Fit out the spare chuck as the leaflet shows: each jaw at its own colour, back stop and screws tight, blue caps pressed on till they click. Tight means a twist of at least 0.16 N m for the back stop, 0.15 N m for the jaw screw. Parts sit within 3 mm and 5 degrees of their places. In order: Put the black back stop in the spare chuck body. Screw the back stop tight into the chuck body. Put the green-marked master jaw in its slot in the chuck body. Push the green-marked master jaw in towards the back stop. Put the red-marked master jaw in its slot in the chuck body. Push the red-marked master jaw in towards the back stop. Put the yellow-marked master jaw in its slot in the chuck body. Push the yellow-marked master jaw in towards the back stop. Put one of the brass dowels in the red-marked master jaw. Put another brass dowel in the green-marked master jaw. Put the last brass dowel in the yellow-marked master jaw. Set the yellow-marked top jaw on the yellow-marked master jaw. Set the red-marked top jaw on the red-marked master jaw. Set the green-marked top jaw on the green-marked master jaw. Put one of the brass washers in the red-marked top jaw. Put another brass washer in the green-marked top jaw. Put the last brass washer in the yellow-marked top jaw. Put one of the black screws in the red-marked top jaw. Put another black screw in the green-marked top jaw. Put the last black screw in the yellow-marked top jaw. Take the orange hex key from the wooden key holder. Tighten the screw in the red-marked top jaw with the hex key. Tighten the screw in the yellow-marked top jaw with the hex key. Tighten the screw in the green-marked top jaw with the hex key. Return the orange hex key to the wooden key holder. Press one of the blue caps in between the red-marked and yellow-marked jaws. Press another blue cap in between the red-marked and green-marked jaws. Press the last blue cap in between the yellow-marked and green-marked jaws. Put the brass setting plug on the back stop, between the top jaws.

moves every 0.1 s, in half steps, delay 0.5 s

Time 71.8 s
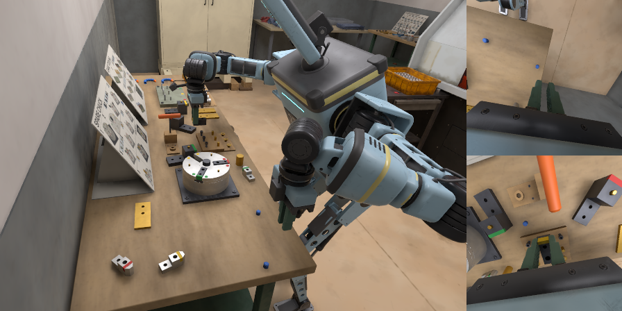C532 R471639533500600500475500597020e493598605 L537622374500600500528500404012e609588355

R483508403500566500500e485500405
R488530429498548502500
R491552461498526502500
R496548487498512500500
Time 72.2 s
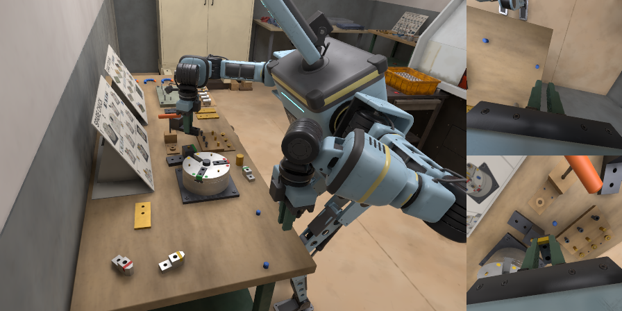C532 R466637508501600501532499595020e483598583 L537622374500600500528500404012e609588355

R500532498
R500514502
hold
hold
